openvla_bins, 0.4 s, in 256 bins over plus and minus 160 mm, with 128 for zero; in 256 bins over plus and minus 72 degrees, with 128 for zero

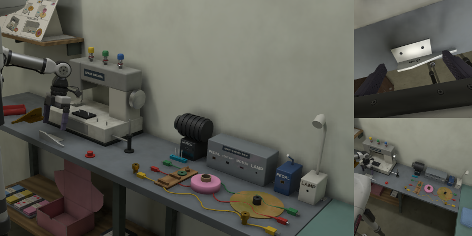R -498 23 1827, -18 97 16, 75 24 -62, 110. Base. Camera 708, 5 -94 -33

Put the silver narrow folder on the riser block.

128 131 128 128 125 127 255 128 128 128
